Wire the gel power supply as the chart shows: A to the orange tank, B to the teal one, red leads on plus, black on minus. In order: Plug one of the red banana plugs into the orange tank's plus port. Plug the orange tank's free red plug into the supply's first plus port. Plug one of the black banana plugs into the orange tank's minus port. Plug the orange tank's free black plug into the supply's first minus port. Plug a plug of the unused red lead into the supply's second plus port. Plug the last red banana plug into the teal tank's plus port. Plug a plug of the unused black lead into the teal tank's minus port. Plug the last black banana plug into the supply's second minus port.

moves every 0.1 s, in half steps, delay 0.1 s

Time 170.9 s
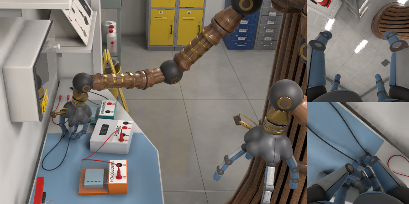C531 R421775627476597507515497599000t500535622i511500678m501546679r490500678e528718674 L580702479490599502501498600195t500610679i610500679m500390679r390500679e678680462

R513456499e492494507
R519444494497500500500
R534428488484500501500
R547416483472500502500
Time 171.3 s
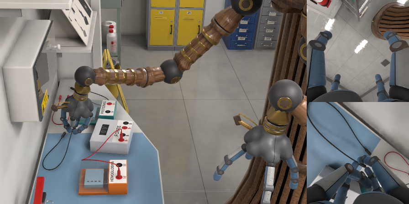C531 R423766626476597506515498599000t500535622i511500678m501546679r490500678e528718675 L580702479490599502501498600195t500610679i610500679m500390679r390500679e678680462

R561418475463500503500
R568428465459500502500e548532508
R574440460457502501500
R578450455456500500500
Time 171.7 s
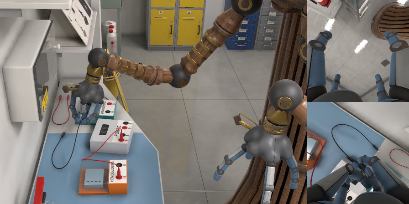C531 R437747618473594478515527595000t500535622i511500678m501546679r490500678e541727677 L581702479490599502501498600195t500610679i610500679m500390679r390500679e678680462

R583464451456500500500
R585474448457500498500
R589484443455498497500
R589492443455498497500
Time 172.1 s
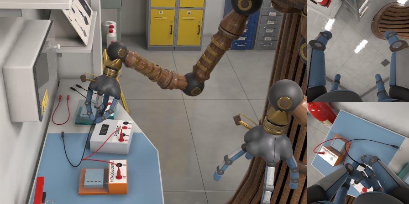C531 R453740607472584453515552584000t500535622i511500678m501546679r490500678e555734674 L580702479490599502501498600195t500610679i610500679m500390679r390500679e678680462

R589504443455498497500
R587516442455496497500
R575526448461496496500
R561534458470498498500
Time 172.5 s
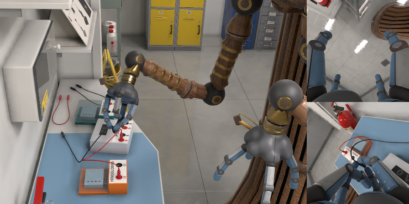C531 R472740594474565429515576564000t500534622i511500678m501546679r490500678e579742668 L580702479490599502501498600195t500610679i610500679m500390679r390500679e678680462

R542538474482498497500
R524534488
R510520497
R504508501
